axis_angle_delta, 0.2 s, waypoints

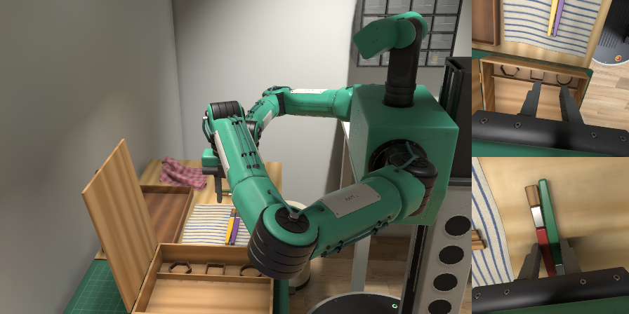R 457 -141 796, 0 0 -100, 5 -100 0, 30. L 475 210 981, 0 0 -100, -100 -1 0, 30. Base. Camera 340 1185 1575, 10 -89 -44, -99 -10 -2

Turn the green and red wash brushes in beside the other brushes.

right position: 0.0 0.2 2.0; rotation: 0.00 0.06 1.00 1.0; gripper: 2.4
left position: 0.0 0.0 0.0
base: 0.0 0.0 0.0
